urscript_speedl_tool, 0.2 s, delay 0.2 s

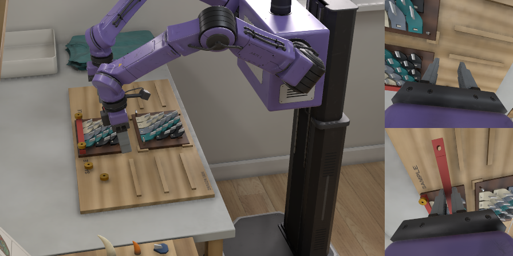R -280 959 1815, 0 100 1, 98 0 18, 17. L -194 971 1558, 15 99 3, 21 0 -98, 46. Base. Camera 1044, 0 51 86, 100 0 0

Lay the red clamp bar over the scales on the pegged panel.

speedl(in_tool([-0.157, 0.130, 0.000, 0.00, 0.00, -0.02]), a=5) # right
rq_move(254) # right
speedl(in_tool([-0.089, 0.097, -0.005, -0.01, -0.18, 0.01]), a=5) # left
rq_move(129) # left
set_base([0.000, 0.000, 0.00])
